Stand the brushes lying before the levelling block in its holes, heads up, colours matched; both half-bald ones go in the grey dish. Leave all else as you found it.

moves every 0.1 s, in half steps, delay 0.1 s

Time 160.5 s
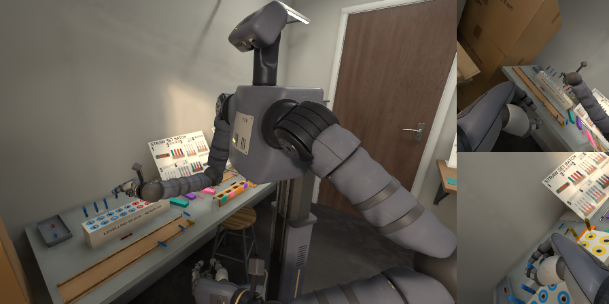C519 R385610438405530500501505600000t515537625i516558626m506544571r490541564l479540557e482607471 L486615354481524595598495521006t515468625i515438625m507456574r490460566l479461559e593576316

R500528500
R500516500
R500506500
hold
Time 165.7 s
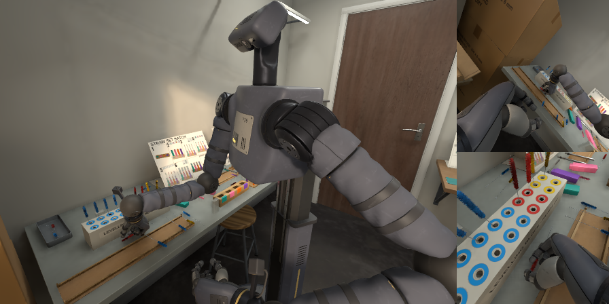C519 R399647419442581494539534585005t515532624i515561625m506544574r490541566l478540559e478605449 L486615354481524595598495521006t515468625i515438625m507456574r490460566l479461559e593576316

R501492499
R500484500
R499474501
R499468501
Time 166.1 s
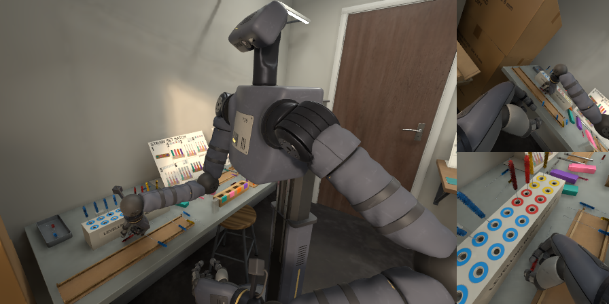C519 R399645419442581494539534585005t515532624i515561625m506544574r490541566l478540559e477605449 L486615354481524595598495521006t515468625i515438625m507456574r490460566l479461559e593576316

R500478500
hold
hold
hold
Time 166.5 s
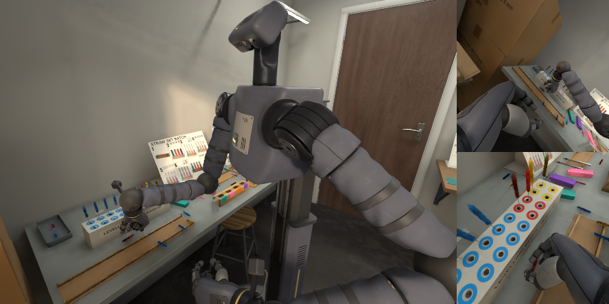C519 R399641419442581494539534585005t515532624i515561625m506544574r490541566l478540559e477605449 L486615354481524595598495521006t515468625i515438625m507456574r490460566l479461559e593576316

R500490497507490498500
R500480494513476498500
R501476493518462495500
R501480493525454491500e480498533
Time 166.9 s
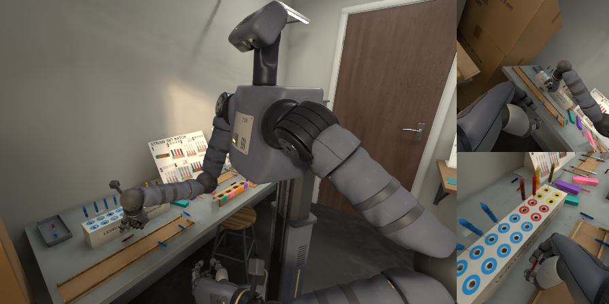C519 R400638418445583492525526593005t515532624i515561625m506544574r490541566l478540559e476605451 L486615354481524595598495521006t515468625i515438625m507456574r490460566l479461559e593576316

R498480493529448489500e473494535
R498480493529448486500e471492533
R498482493528448482500
R498482493526448481500
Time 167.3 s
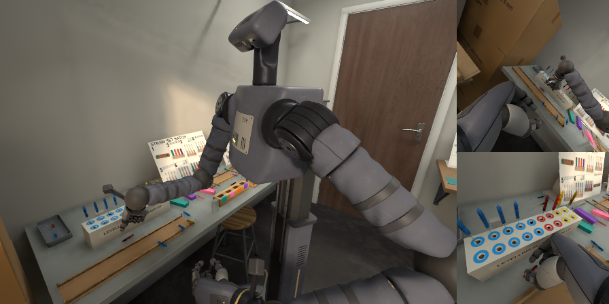C519 R400634416457590491489505599005t515532624i515561625m506544574r490541566l478540559e470604458 L486615354481524595598495521006t515468625i515438625m507456574r490460566l479461559e593576316

R496482493526450478500
R496484493525450477500
R494486495523450475500
R494486495522452474500e461480521
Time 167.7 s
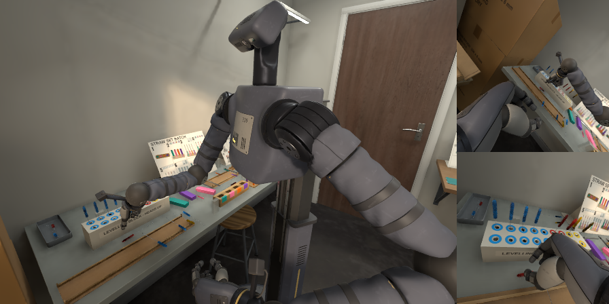C519 R400631415476597496453492588005t515532624i515561625m506544574r490541566l478540559e463601463 L486615354481524595598495521006t515468625i515438625m507456574r490460566l479461559e593576316

R493484493519452471500
R494486495518452470500
R494488497516456471500
R493492499513462474500
